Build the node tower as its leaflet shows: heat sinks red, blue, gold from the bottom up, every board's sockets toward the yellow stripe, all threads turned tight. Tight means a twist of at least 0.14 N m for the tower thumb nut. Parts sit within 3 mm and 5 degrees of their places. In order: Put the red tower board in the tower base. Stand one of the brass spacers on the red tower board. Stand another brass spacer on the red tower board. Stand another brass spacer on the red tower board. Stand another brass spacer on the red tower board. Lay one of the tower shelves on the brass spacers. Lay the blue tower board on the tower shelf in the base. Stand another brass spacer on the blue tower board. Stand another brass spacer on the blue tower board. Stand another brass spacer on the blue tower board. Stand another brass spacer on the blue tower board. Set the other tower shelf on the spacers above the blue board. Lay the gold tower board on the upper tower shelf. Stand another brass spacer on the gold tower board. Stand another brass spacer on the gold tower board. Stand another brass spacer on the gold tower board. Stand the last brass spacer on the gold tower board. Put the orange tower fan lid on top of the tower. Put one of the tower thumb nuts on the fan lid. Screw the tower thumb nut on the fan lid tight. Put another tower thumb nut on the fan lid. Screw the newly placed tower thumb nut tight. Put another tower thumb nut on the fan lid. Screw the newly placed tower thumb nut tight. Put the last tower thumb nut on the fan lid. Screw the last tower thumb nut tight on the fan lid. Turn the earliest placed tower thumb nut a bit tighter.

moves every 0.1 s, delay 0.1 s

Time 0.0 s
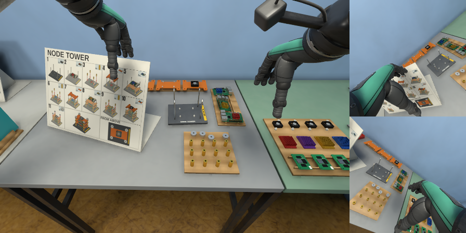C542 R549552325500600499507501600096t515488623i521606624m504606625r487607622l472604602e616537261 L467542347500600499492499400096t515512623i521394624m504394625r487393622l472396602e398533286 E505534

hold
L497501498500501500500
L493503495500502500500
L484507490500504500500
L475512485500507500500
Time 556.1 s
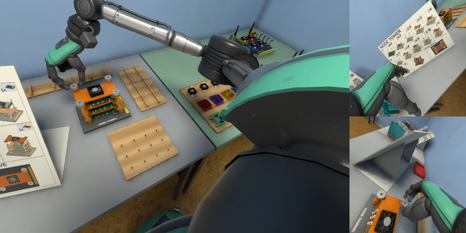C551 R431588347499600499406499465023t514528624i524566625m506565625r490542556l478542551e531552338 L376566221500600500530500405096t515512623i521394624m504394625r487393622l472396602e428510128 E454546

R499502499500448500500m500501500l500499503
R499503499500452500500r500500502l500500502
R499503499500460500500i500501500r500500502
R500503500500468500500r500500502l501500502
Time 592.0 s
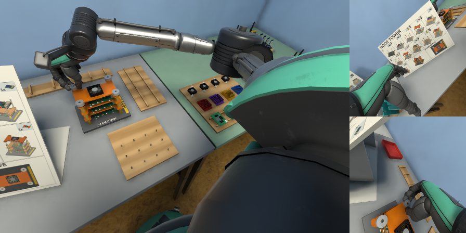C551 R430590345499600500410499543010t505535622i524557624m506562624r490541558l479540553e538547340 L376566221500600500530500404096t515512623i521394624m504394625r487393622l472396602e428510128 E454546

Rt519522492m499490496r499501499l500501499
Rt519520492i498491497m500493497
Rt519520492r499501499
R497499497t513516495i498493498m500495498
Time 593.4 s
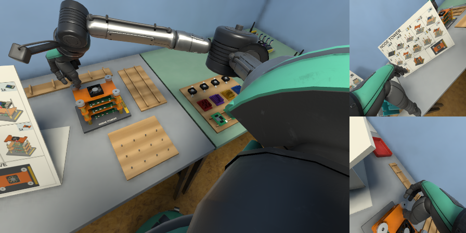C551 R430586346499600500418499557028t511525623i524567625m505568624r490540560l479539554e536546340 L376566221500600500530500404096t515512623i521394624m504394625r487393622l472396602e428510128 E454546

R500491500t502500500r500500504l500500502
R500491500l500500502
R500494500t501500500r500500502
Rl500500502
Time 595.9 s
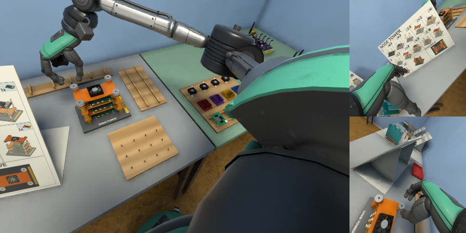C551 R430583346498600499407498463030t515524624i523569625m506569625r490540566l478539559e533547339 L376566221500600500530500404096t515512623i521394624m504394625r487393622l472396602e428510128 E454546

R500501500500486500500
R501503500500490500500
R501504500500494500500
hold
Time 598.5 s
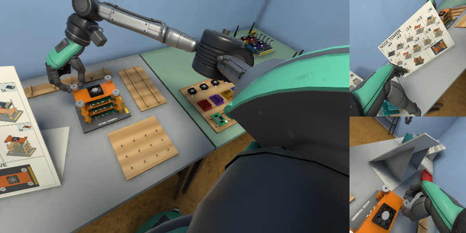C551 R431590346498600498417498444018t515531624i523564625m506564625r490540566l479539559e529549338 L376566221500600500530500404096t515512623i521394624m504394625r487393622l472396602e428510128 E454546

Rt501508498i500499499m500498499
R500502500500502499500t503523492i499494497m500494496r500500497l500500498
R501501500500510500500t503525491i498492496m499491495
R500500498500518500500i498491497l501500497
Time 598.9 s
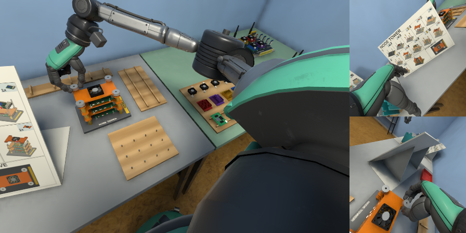C551 R431590346499600498416498445015t515532624i524561624m506561624r490541565l479539559e529549338 L376566221500600500530500404096t515512623i521394624m504394625r487393622l472396602e428510128 E454546

R500500498500523500500t502522491i498490497m499489495r500500497l501501497
R499500498500523500500t501519493i499493498m500490496
R499500499500515501500r500500497l500500498
Rt505523491i499494497m500488494r500500497l500500498
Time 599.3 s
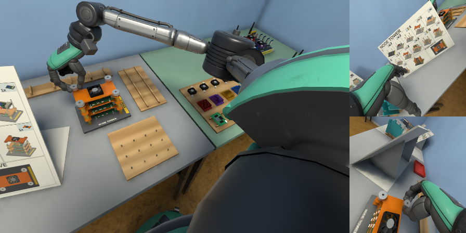C551 R431591346499600499404498472013t513533623i523559624m506562624r490540561l479540555e536549339 L376566221500600500530500404096t515512623i521394624m504394625r487393622l472396602e428510128 E454546

R499500500500501500500t507526489i499493497m500486493l500500498
Rt507529488i499491497m499484493r500501497l500501498
Rt507529487l500501498
R499499500500502500500m499484493
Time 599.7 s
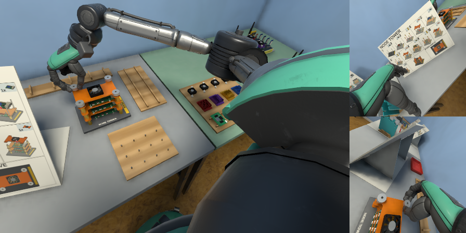C551 R431591346498600499403498477012t512533623i523559623m507563624r490540558l479540553e537549339 L376566221500600500530500404096t515512623i521394624m504394625r487393622l472396602e428510128 E454546

R499500499500510500500i498492497m500485493r500501499l500501499
R499500499500519500500t507527488e508494502
R499500498500524500500t508526489i498493497m499486493r499501499
R498499498500524500500t510524490i499494497r499501499
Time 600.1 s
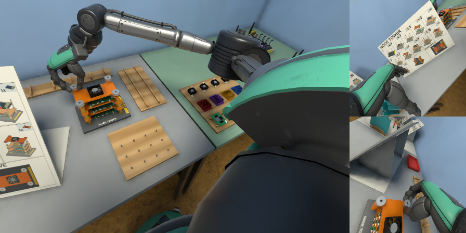C551 R431590345498600499400498491011t511534623i523558624m506563625r490542556l478542551e539548339 L376566221500600500530500404096t515512623i521394624m504394625r487393622l472396602e428510128 E454546

R498499499500515500500
R498499500500506500500t513523491i499496499m500486494r500501500
Ri498496499
Rt514523491
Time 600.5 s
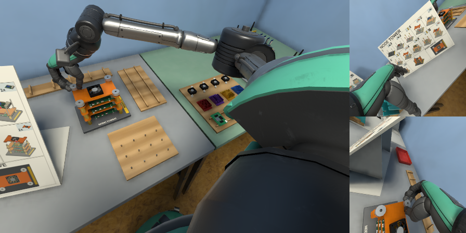C551 R431590345498600500401498513010t509535622i524557623m505562624r490542556l478542551e540547340 L376566221500600500530500404096t515512623i521394624m504394625r487393622l472396602e428510128 E454546

R499499499500502500500
R498500499500510500500
R498500499500519500500
R498500499500525500500
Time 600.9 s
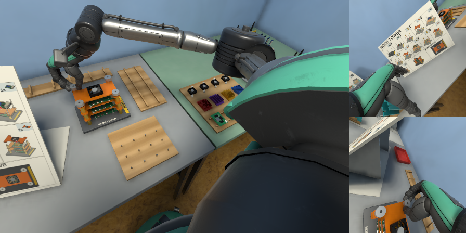C551 R431590345498600500402498519012t511534623i523558624m506563625r490543556l478542551e540547340 L376566221500600500530500404096t515512623i521394624m504394625r487393622l472396602e428510128 E454546

R498500499500524500500t512522491m500487494
R498499499500515500500
R499499499500506500500
hold
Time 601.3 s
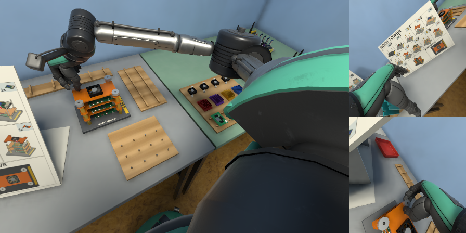C551 R430590345498600500412498547012t511534623i523558624m506563625r490543556l478542551e538548339 L376566221500600500530500404096t515512623i521394624m504394625r487393622l472396602e428510128 E454546

Rt513523491m499485493
Rt510517494i499496498m499488495
R499499500500501499500t502506498i500499499m500496498
R500497501t492496500i500501500m501501500
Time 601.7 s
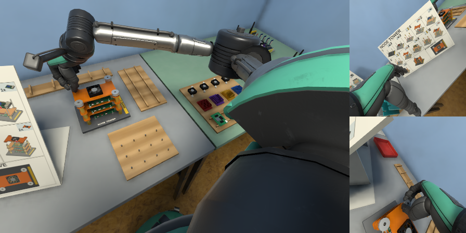C551 R430590345498600500412498548008t521538622i523558623m506563625r490543556l478542551e538548339 L376566221500600500530500404096t515512623i521394624m504394625r487393622l472396602e428510128 E454546

R501496501t492496501i500502501m501501500
R501495501t493496500i500503501m500502500
R501494501t496497500i500503500m500502500
R501492501t498493500i500507500m500505500r500499501l500499501
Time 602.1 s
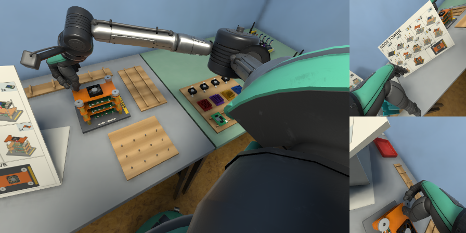C551 R430589345499600500413499549016t513532623i523560624m507566625r490543556l478542551e538547339 L376566221500600500530500404096t515512623i521394624m504394625r487393622l472396602e428510128 E454546

R501492500t501493501i500508501r500498504
R500492500t503495501m500502500r500499503l501498505
R500491499r500499507l501499504
R500491499
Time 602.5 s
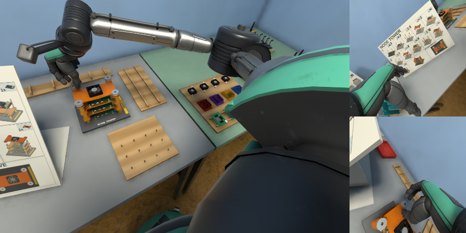C551 R430586345499600501413498549029t513525624i523568625m507570625r490541559l478540553e538546340 L376566221500600500530500404096t515512623i521394624m504394625r487393622l472396602e428510128 E454546

R500491500t501499500r500499505l500500502
R500491500r500500502
R500494500i500501500r500500502l500500502
Rr500500501
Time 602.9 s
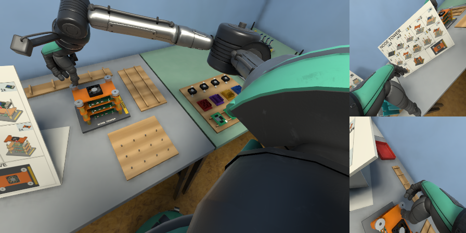C551 R430582345499600501413499549031t515524624i523569625m507570625r490540565l478540557e537545340 L376566221500600500530500404096t515512623i521394624m504394625r487393622l472396602e428510128 E454546

Rl500500502
hold
R501500501
R504500502500498500500
R509500505500496500500l501499501e511495501
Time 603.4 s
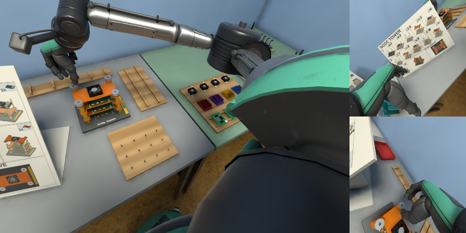C551 R430582345499600501413499549031t515524624i523570625m507570625r490540566l478540559e537545340 L376566221500600500530500404096t515512623i521394624m504394625r487393622l472396602e428510128 E454546

R516500510500494500500
R524500516500491500500
R532502520500488500500
R535502522500486500500
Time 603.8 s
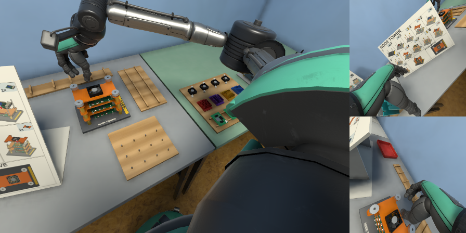C551 R438582351499600501408499538031t515524624i523570625m507570625r490540566l479539560e545543340 L376566221501600500530500405096t515512623i521394624m504394625r487393622l472396602e428510128 E454546

R533502520499487500500
R527502517499489500500
R517504511500493500500
R509505506500496500500
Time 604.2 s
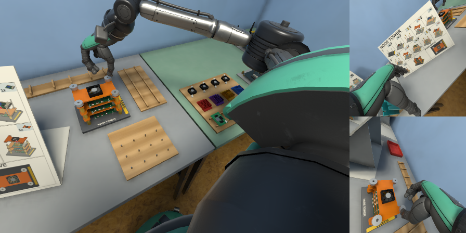C551 R451583359498600500402498522031t515524624i523570625m507570625r490540566l479539560e557542338 L376566221500600500530500404096t515512623i521394624m504394625r487393622l472396602e428510128 E454546

hold
R501501500
hold
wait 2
R500503500
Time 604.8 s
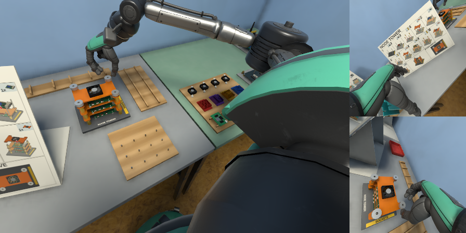C551 R452584359498600500402498520031t515524624i523570625m507570625r490540566l479539560e560542338 L376566221500600500530500404096t515512623i521394624m504394625r487393622l472396602e428510128 E454546

R500506500
R500509500
R500509500
R500508500
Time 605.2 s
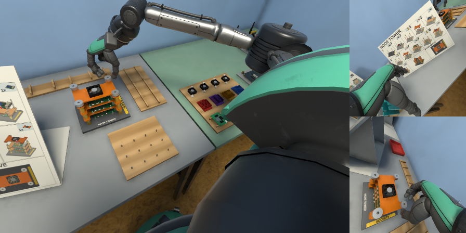C551 R453587359498600500402499520031t515524624i523570625m507570625r490540566l479539560e560542338 L376566221500600500530500404096t515512623i521394624m504394625r487393622l472396602e428510128 E454546

R500507500
hold
R500501500
hold
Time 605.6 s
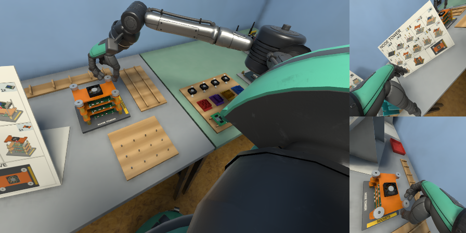C551 R452590359498600500402498520031t515524624i523570625m507570625r490540566l479539560e560543338 L376566221500600500530500404096t515512623i521394624m504394625r487393622l472396602e428510128 E454546

hold
Rt500505500i500495500m500494500
R500500500500501500500t500510500i500490500m500489500
Rt500508500i500492500m500492500
Rt501508498i500497499m500496498r500500499l500501499
R500501500t502519494i499494498m499493496r500500497l500500498
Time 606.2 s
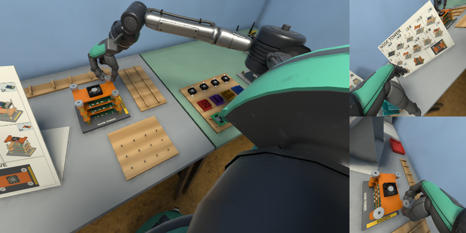C551 R452590359498600500402498521017t515530624i523562625m507562626r490540566l479539560e560543338 L376566221500600500530500404096t515512623i521394624m504394625r487393622l472396602e428510128 E454546

Rt504530487i498488495m499487493l501500497
R500500500500501500500t504530487i498487495m499486494r500500497l501500497
R499501500500503500500t503531486i498485494m499485493r500500497
R499500500500510500500r500500497l501500498
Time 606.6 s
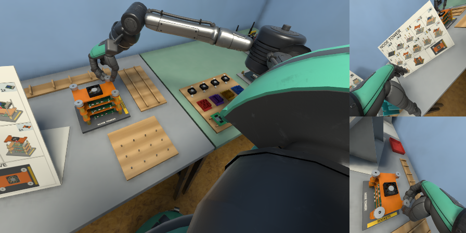C551 R453590359498600500402499522013t516533623i523561624m506561624r490540563l479539556e560543338 L376566221500600500530500404096t515512623i521394624m504394625r487393622l472396602e428510128 E454546

R499500500500518500500i498486495r500500497l500500498
R499500500501523500500t502529487i498488495r500500497l500500498
R499500500501523500500t502525490i498491497m500488495l500500498
R499500500500515500500t504527489i498491497m500486494r500501497l500501498e497498501
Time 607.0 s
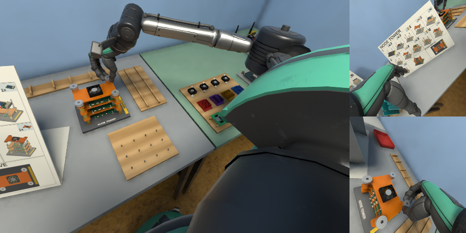C551 R452590359499600501411498546012t513533623i523559624m505561624r490540559l479539554e560544338 L376566221500600500530500404096t515512623i521394624m504394625r487393622l472396602e428510128 E454546

Rt505526489m500487494
Rt506524490i499492497l500501499
hold
R499500500500501500500t506522492i499493498m501488495r499501499l500501499
R498500500500510500500
